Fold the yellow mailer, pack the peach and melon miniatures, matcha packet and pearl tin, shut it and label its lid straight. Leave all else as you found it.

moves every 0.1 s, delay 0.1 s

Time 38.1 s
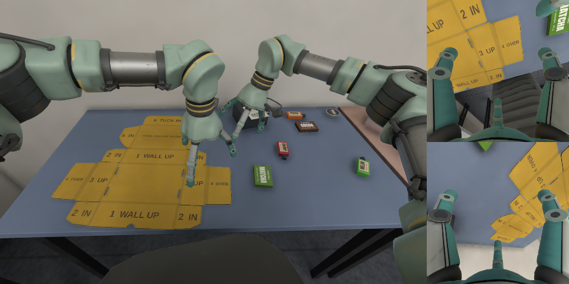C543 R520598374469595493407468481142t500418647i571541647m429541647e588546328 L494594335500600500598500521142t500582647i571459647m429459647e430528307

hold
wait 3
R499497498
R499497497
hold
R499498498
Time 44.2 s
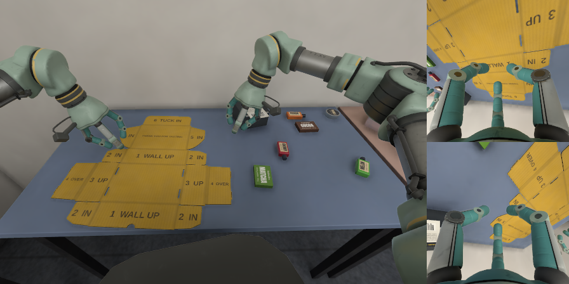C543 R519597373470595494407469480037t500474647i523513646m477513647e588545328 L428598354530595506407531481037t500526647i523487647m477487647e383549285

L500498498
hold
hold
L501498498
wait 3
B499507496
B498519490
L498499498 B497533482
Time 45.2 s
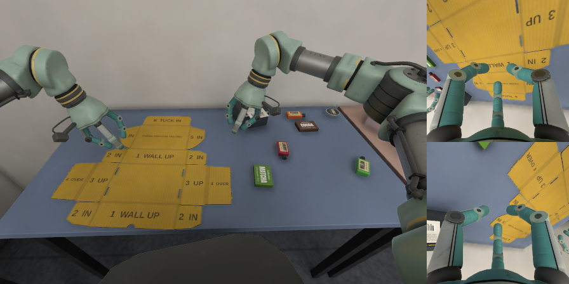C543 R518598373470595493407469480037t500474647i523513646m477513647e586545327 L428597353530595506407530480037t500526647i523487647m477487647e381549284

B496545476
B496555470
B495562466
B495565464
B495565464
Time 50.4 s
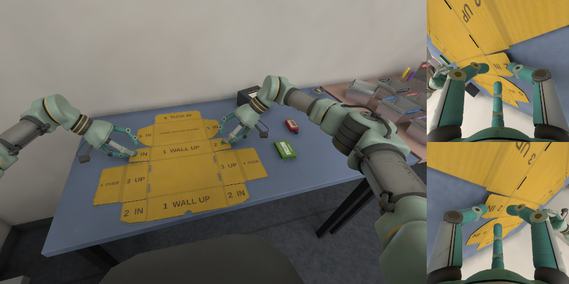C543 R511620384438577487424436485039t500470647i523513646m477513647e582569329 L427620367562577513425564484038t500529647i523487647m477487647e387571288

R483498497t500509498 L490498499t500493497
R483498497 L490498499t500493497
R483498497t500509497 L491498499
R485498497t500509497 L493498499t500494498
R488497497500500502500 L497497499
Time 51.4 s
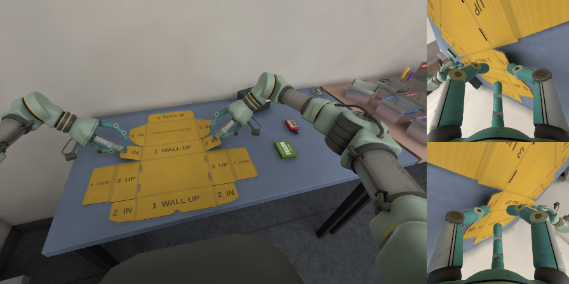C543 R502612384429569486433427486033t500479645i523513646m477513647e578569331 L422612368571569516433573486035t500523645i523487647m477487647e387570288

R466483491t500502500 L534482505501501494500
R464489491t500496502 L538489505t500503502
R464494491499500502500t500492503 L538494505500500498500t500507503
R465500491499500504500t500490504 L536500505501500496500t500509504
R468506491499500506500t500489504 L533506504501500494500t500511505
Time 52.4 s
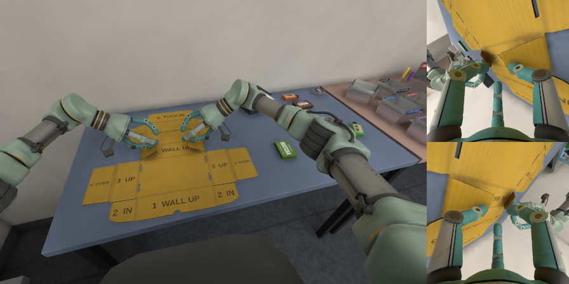C543 R476615378424563484438423487039t500470648i523513646m477513647e564575332 L449615372575564515438577487040t500531648i523487647m477487647e396576293

R490515496504500485500t500499500 L511515500498500515500t500501500
R493509497503500489500 L507509500498500511500t500499500
R498502498501500495500t500502499 L503501499499500504500t500498499
R505484499499500504500 L496485498500500496500t500499499
R512469501498500511500t500501500 L489469496502500489500t500499499
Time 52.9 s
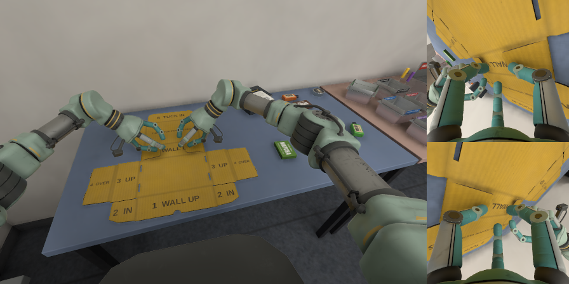C543 R473618377433573486428432485039t500471647i523513646m477513647e560571333 L451618373567573514428568485039t500529647i523487647m477487647e398573295

R519462502498500512500t500502500 L482462495503500489500t500499500
R523467502498500509500 L479466493502500491500t500498500
R524472503499500507500t500502500 L477472493501500493500
R527475503 L475476492
R534481497501500497500 L470481484499500504500
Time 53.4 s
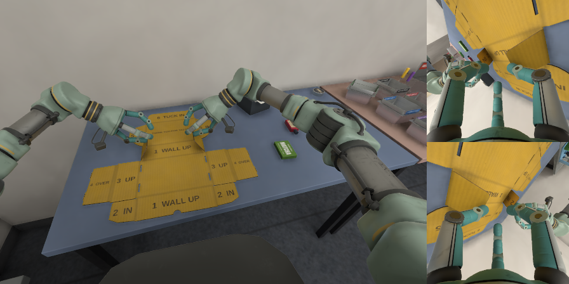C543 R483604379424563484438422487037t500473647i523513646m477513647e571569332 L442604371576563516438578487037t500527647i523487647m477487647e391570291

R543487489502500487500 L465487474498500513500
R549496483503500481500 L461496466497500519500
R551504480504500479500 L461505462496500521500
R551515479504500479500 L462515461496500521500
R550524478504500479500 L463523461496500521500
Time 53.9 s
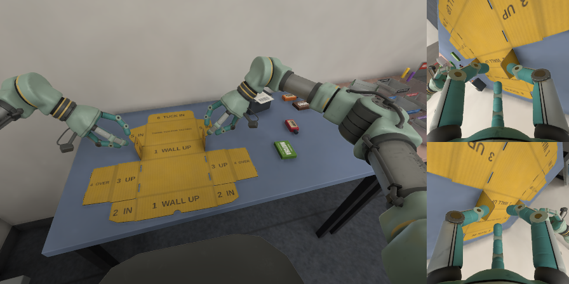C543 R504604374442581488421441483037t500473647i523513646m477513647e587560329 L425604357558581513421559483037t500527647i523487647m477487647e378562280

R549530477504500480500 L464529460496500520500
R548532476503500480500 L464532460495500520500
R549532476503500480500 L464533460495500520500
R546531477503500481500 L467531462496500519500
R532522484503499487500 L477521473498501513500
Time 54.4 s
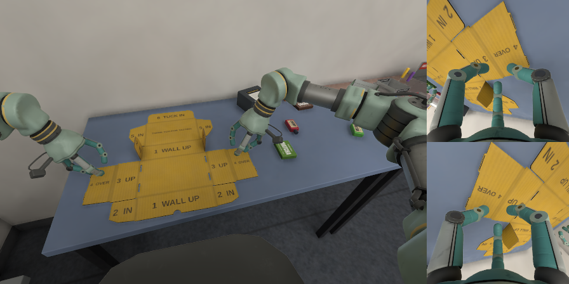C543 R526619364469595494407468481037t500473647i523513646m477513647e599558323 L408619340530595507407531480037t500527647i523487647m477487647e369561268

hold
hold
L500499500499500500500
R500499499 L501499499
hold
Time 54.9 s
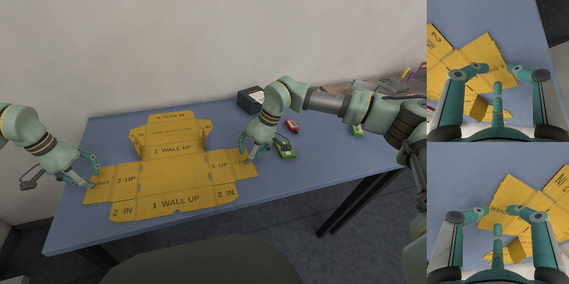C543 R530622363474597495406474480037t500473647i523513646m477513647e601557322 L405621336525597505405526480037t500527647i523487647m477487647e368561266

L501500499
R500504499 L501504499
R499509499500501499500 L503509500
R496509499 L505508500
R493504498 L507504501
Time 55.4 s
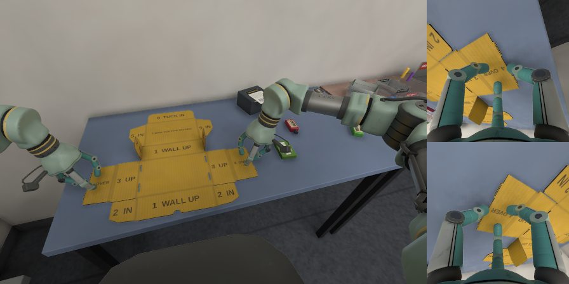C543 R530624362475597495405475481037t500473647i523513646m477513647e600559322 L406624336525597505405526480037t500527647i523487647m477487647e369562266

R492499498 L509500501
R492498497500500502500 L509499500501500499500
R497497498498500508500 L505497500502500492500
R501496499496500516500t500502499 L500496499503500484500
R505495500495500522500 L496495499504500478500t500497499
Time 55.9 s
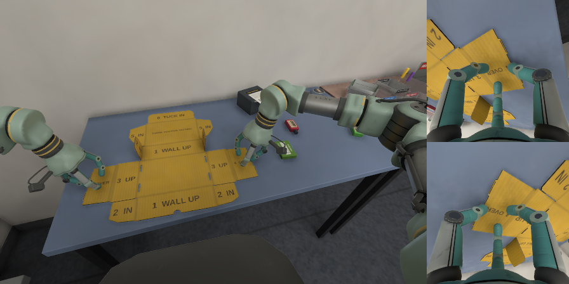C543 R528623362468594493407467481039t500471647i523513646m477513647e601561322 L408623337532594507408533481039t500529647i523487647m477487647e368564266

R505494500496500523500t500504499 L496494498505500477500t500496499
R504491499497500520500t500505499 L498491499504500481500
R501487499497500515500t500506498 L500486499503500485500t500494499
R497481498498499512500t500507498 L504480500503500488500t500494498
R493476497498499512500t500508498 L507476500503500488500t500492498
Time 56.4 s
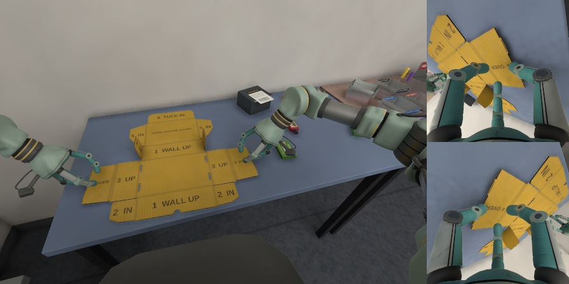C543 R529619362445582488419443484040t500468648i523513646m477513647e608566316 L407619337555582512419557483040t500531648i523487647m477487647e366567260

R489474496498499512500t500510497 L512475501502500488500t500491497
R484475495497500512500t500512497 L517475502502500487500t500489497
R477479494498500510500t500513497 L524478503502501489500t500488497
R472484493498499508500t500512497 L529483504t500488497
R471491492499499504500t500507499 L531490505t500492499
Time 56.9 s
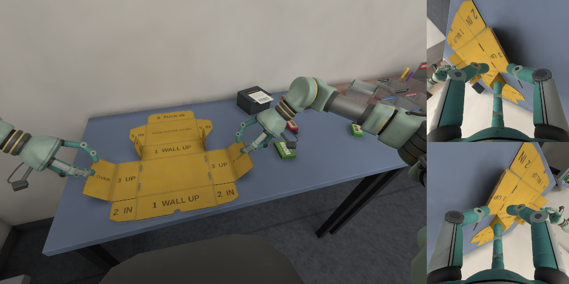C543 R523608362434574487428433485032t500481644i523513646m477513647e608565317 L412608339566574515428568485032t500519644i523487647m477487647e366567260

R475494493499500501500t500500501 L527494504499500499500t500500501
R480496494500500499500t500495503 L521496503499500501500t500504503
R485497495500500498500t500493503 L516497501500500502500t500507504
R492497497t500493502 L509497500t500507503
R498498498t500494501 L503497499t500506501
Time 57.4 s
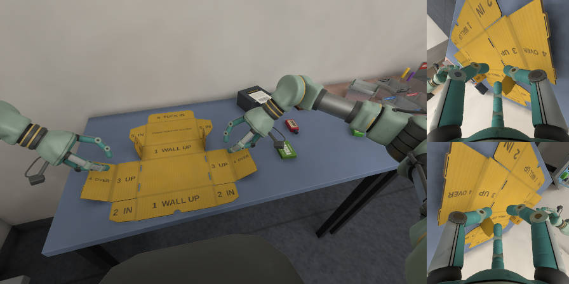C543 R514606359435575486427433485034t500478646i523513646m477513647e605565319 L421607340565574514427567485034t500522646i523487647m477487647e367567263

R509500501501500498500 L491500497500500502500
R520504503501500496500 L481504495499500504500
R528508505501500494500 L473509494499500506500t500501500
R531512505501500493500 L471512493499500507500
R530512505502500492500 L471512493498500508500
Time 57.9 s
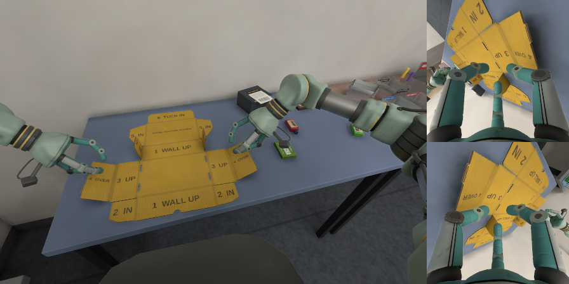C543 R522609361439579487423438484037t500474646i523513646m477513647e607564318 L413609338561578513423562484037t500526647i523487647m477487647e366565261

R528508502502500492500 L474508491498500509500
R520492488502500491500 L487492481498500509500
R511478470502500490500 L501478469498500510500
R501474454502500490500 L516473458498500510500
R495482447502500490500 L524482453498500510500
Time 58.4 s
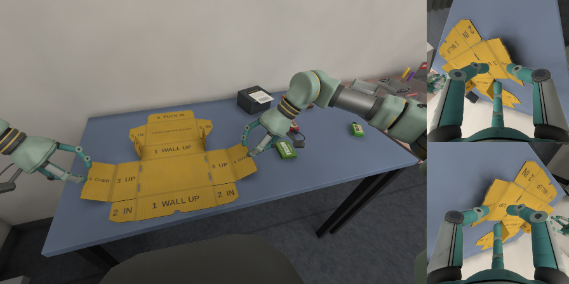C543 R531606354451587490415450483037t500474646i523513646m477513647e613558313 L408606328549587510415550482037t500526647i523487647m477487647e363560254

R490496446502500490500 L531495454498500509500
R485506450502500490500 L534506459498500509500
R479517460501500490500 L535517470498500510500
R474526471501499490500 L535526482498501510500
R469536484501499489500 L535536497497501511500
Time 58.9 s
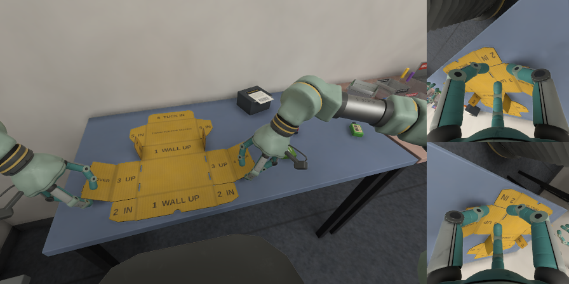C543 R524610335465593493408464482037t500474646i523513646m477513647e611557316 L422610313535593508409536480037t500526647i523487647m477487647e361560251

R468540493502500489500e456510530 L533540506497500511500
R476529498502500492500 L523530508498500508500
R488514499 L512513504
L503501500
hold
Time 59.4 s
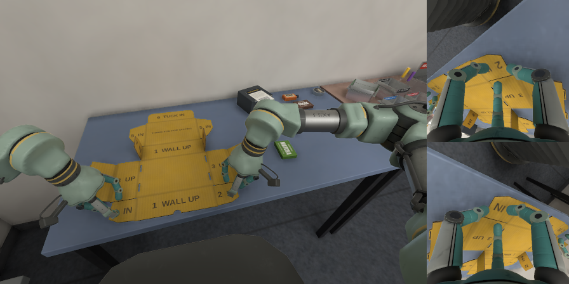C543 R515621332475597495405475480037t500474646i523513646m477513647e599560323 L431621315525597505405526480037t500526647i523487647m477487647e367564262

hold
hold
hold
R501499500 L500499500
R501499500 L500499500
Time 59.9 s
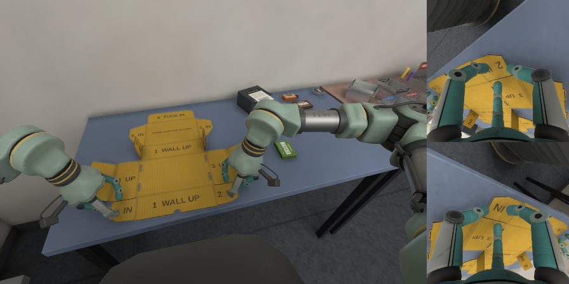C543 R515621332475597495405475480037t500474646i523513646m477513647e599560323 L431621315525597505405526480037t500526647i523487647m477487647e367565262

R501499500
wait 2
R500502499 L501502499
R499504499 L501504499
R498507499 L501506499
R498507499 L502506500
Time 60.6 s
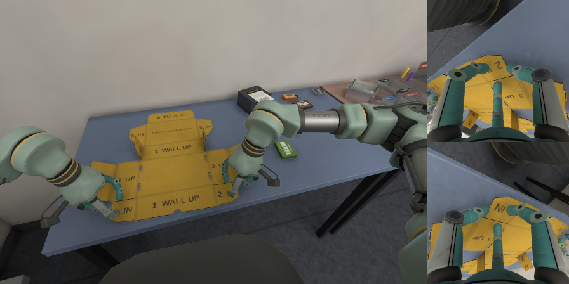C543 R515622333475597495405474480037t500474646i523513646m477513647e599561323 L431623315525597505405526480037t500526647i523487647m477487647e367565262

R496504498 L504504500
R494501498 L507502500
R492499498 L508499500
R493499498500500502500 L508498501501500499500
R497497498499500509500 L504497500502500492500
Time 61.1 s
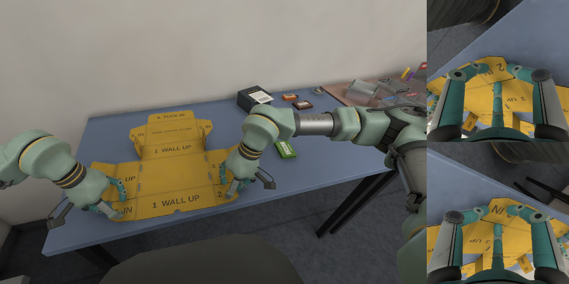C543 R513624332475597495405475480037t500472646i523513646m477513647e597562324 L433624316525597505405526480037t500527647i523487647m477487647e368566264

R501495499497500516500t500502500 L500496499503501484500
R505495500495500522500t500503500 L496495498504501478500
R505495500495500524500 L495494498505500476500
R506493500495500524500t500505499 L495492498505500476500t500496500
R505489499496500524500t500506499 L496489498505500476500t500495499
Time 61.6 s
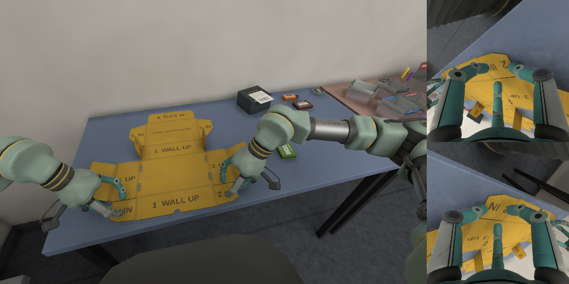C543 R513622333452587490415451483039t500470647i523513646m477513647e610569315 L433622316548587510415549482039t500530647i523487647m477487647e363571251

R502483499496500522500 L499483499504500478500
R497477499497500520500t500508498 L503478500504500481500t500492498
R490474497497500516500 L510474501503500485500t500490497
R483474496498500513500t500511497 L518474503503500487500t500488497
R473477494499499510500t500512497 L527477504502500490500t500487497
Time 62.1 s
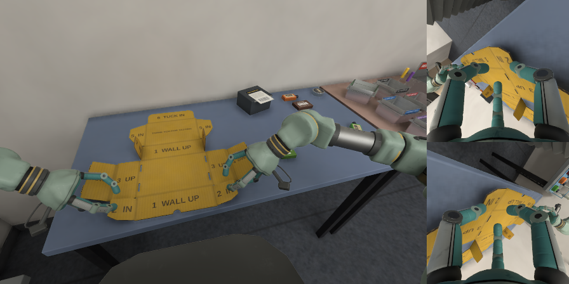C543 R513613333430570486431429487040t500469648i523513646m477513647e617572308 L432613316570570515431571485040t500531648i523487647m477487647e361572244

R466482493499499507500t500510498 L535483506t500490498
R463490492t500501501 L537490507t500499501e508505522
R463494492499500503500t500495502 L537494506501500497500t500505502e509504523
R465500491499500504500t500492503 L535500506501500495500t500508503e510510520
R468506492499500506500t500490504 L533506505501500494500t500510504
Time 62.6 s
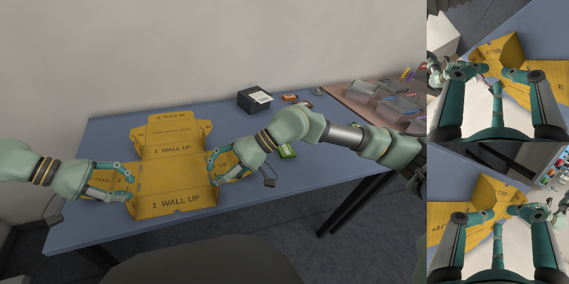C543 R499607330425564484437423487030t500484643i523513646m477513647e608574315 L447607319575565516437576487030t500516643i523487647m477487647e364574252

R471513493499500506500t500489504 L530513504501500494500t500511504
R474519493t500487504 L527518503t500513504
R478520494501500497500t500489503 L523521503499500503500t500510503
R482519495502500490500e476497517 L519519502498500510500t500506501
R486517496503500486500t500496501e473488520 L515517502498500515500
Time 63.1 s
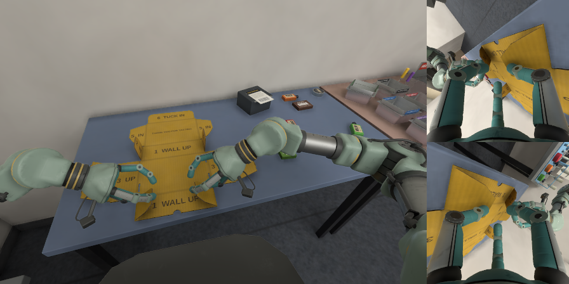C543 R487614327423562484439422487038t500471647i523513646m477513647e599580319 L459614321577562516439578487038t500529647i523487647m477487647e369580259

R490516497503500485500 L511515501498500515500t500502500
R494510498503500489500t500499500 L507510501498500511500
R498501499501501495500t500501500 L502502500499500505500t500499500
R505484500499501504500 L495484498501500496500t500499500
R512469502498500511500t500501500 L489468497502500490500
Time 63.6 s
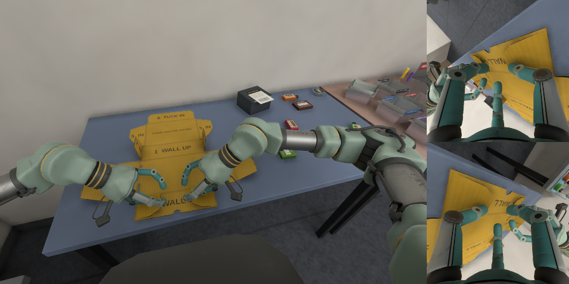C543 R484619326434574486428433485039t500471647i523513646m477513647e593576324 L462619322566574514428567485039t500529647i523487647m477487647e371578266

R519463503498500512500 L482462495503500488500t500499500
R523467502499500509500 L479467494502500491500t500499500
R524472503499500507500t500502499 L477473494501500493500t500498500
R523476503 L478477496501501495500
R518485501502500497500 L486485502503504502500
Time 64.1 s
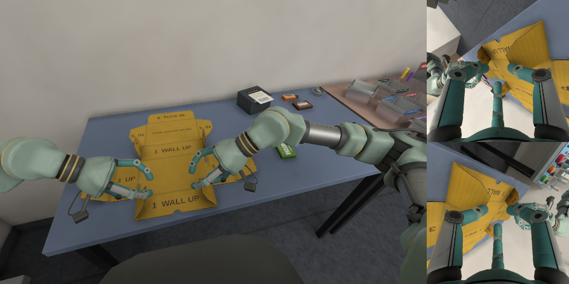C543 R492605328424564485438423487038t500472647i523513646m477513647e605573317 L454605320576564516438577487038t500527647i523487647m477487647e365574255

R511494498505500488500 L496493508505507509500
R507500496507501481500 L504499512506510515500
R505502496507502479500 L506501513506511517500
R505502495507502479500 L506502513506511517500
R505502495508502479500 L506501513506510517500
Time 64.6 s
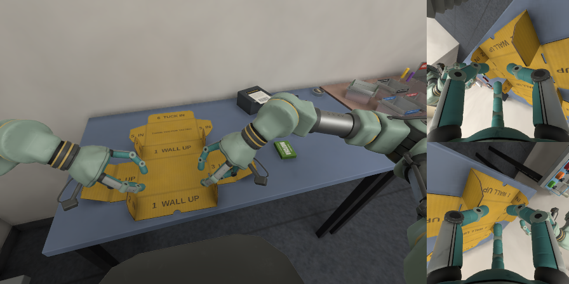C543 R497604328439579491423438483037t500473646i523513646m477513647e601563322 L452603324566574512425567501037t500527647i523487647m477487647e369568265

R506502494508501479500 L507501513506510517500
R505502495508501479500 L506501512506510517500
R505502495508501479500e466467516 L505501508505507512500
R505502495508502479500
R505502495508502478500
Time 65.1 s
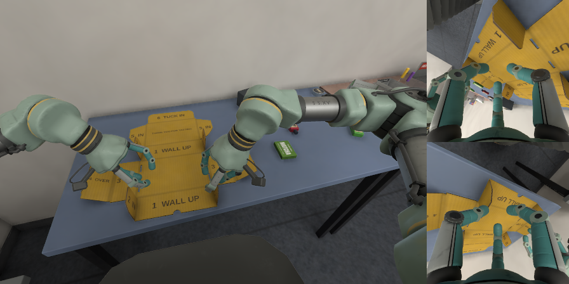C543 R500606326467594503408468479037t500473646i523513646m477513647e588549328 L454605329549587510413547517037t500527647i523487647m477487647e374562275

R505502495507502480500 L499498499500500500500
R503501497505501486500 L500498499
hold
R501499499501500498500
L501499499
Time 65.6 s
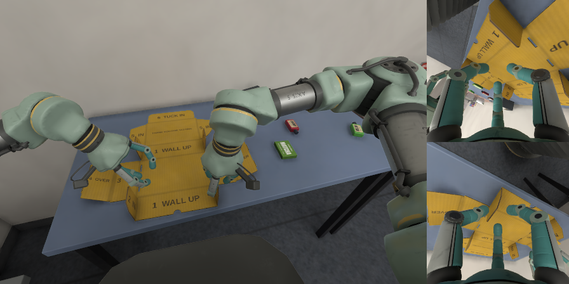C543 R503607325488599512403491479037t500473646i523513646m477513647e578542331 L454604329549587510413547517037t500527647i523487647m477487647e375562276

hold
hold
hold
R501499498 L501499498
hold
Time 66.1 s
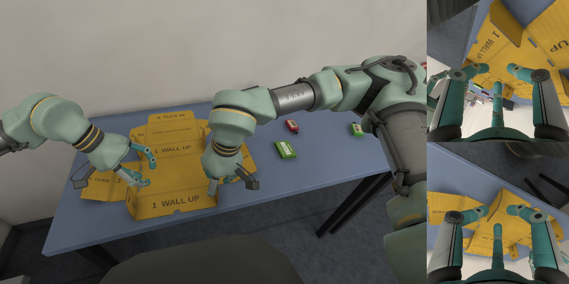C543 R503607325489599512403491479037t500473646i523513646m477513647e578541331 L454604329549587510413547517037t500527647i523487647m477487647e375562275

R501499498
hold
hold
R500502498t500505500i496498500m504498500 L504502505501506504500t500507500i507496500m493496500
R499507498 L508506511501512509500t500516500i514492500m486492500
R499518498i496498500m504498500 L511509516502516513500t500522500i519489500m481489500
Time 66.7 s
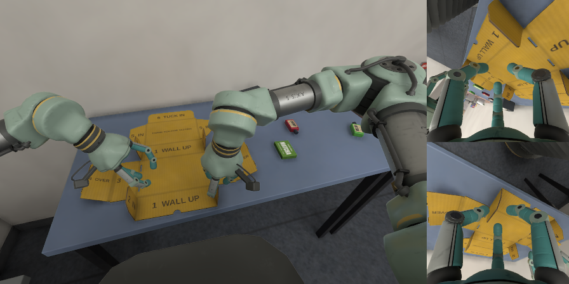C543 R503608325489599512403491479031t500476646i521512646m479512647e578542332 L455606331546589508413543523049t500533647i528484647m472484647e377561279

R500525500t500505500i496498500m504497500 L511510517502517514500
R501521499t500505500i496498500m504497500 L511510517502517513500t500509499
R501510499i496498500m504497500 L510509516502517513500
Rt500505500i496498500m505498500 L510509515503517513500
Rt500505500i496498500m505498500 L510509515503517514500
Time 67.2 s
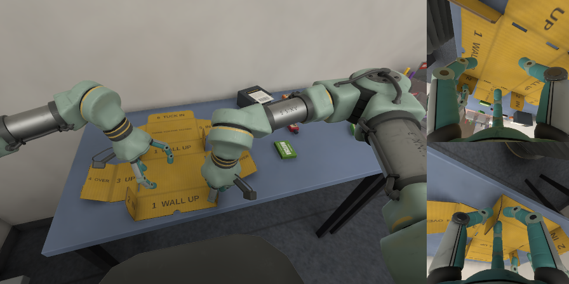C543 R502615325489599512403491479019t500483646i516509646m485508647e577547332 L459611338528596500415524547082t500549646i542475647m458475647e389555292

Ri496498500m505498500 L510510516503517513500
Rt500505500i496498500m505497500 L511509517502517513500
Rt500505500i496498500m505497500 L510510516502517513500
Rt500505500i496497500m505497500 L510511515502516513500
Rt500499500i496497500m503498500 L508520512503513511500
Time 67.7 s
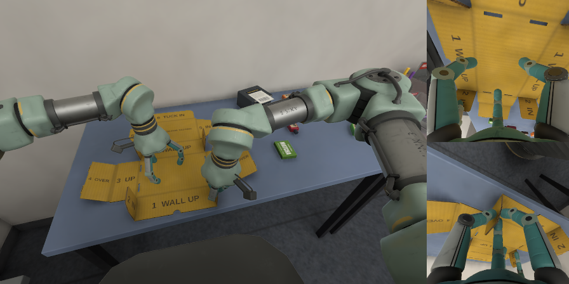C543 R502615325489599512403491479007t500489647i511506647m491506647e577547332 L462616346508600498427507568082t500549646i543475647m457475647e404549302

Rt500499500i495497500m500499499 L506527509502510508500
Ri494497499 L503527504
Ri494497499 L501520502501503502500
Rt500510495i489494493m513493493 L500514499
R500498500499500500500t500518490i480488484m523487485 L500511499
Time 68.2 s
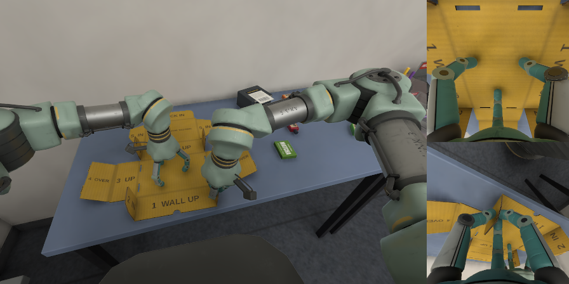C543 R502615325489599512403491479003t500488647i506504647m492505646e577547332 L464625349500600500434500575083t500549646i543475647m458475647e410553305

R498495508494500498500t500524485i474484476m529483477 L500512498m499500500
R496489516487500497500
R494486523483500497500
R493488526482500497500
R493490529482500497500 Lm498499501
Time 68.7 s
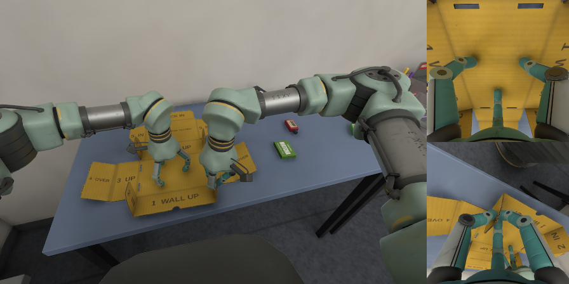C543 R501612331493600494402492480000t500490646i505503646m495503645e575546333 L464626350500600500434500575083t500550646i544475646m458476646e410553306

R493493531482500497500 Li498500501
R494496531483500497500
R494500530483500497500 Lt500499501i498500502
R493503529483500496500 Lm498498502
R493506529483500496500
